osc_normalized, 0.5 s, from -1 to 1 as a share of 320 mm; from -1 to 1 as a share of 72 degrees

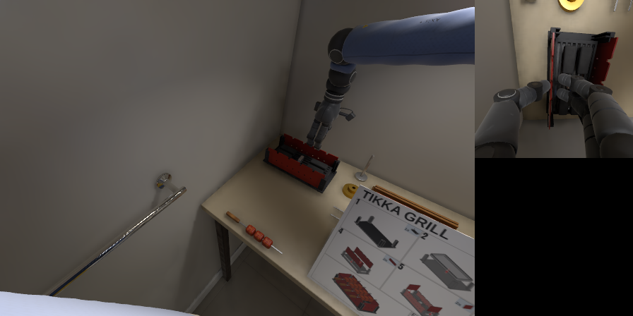R 850 96 123, -7 2 -100, -98 19 7, 12, tips 0 -18 176, 15 17 178, -15 16 178. Base. Camera 130 40 661, 62 36 -69, 50 -87 0

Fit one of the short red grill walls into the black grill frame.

[-0.139, -0.361, 0.028, -0.006, -0.005, 0.010, 0.83, 0.000, 0.000, 0.000, 0.000, 0.000, 0.000, 0.000, 0.000, 0.000, 0.000, 0.000, 0.000]
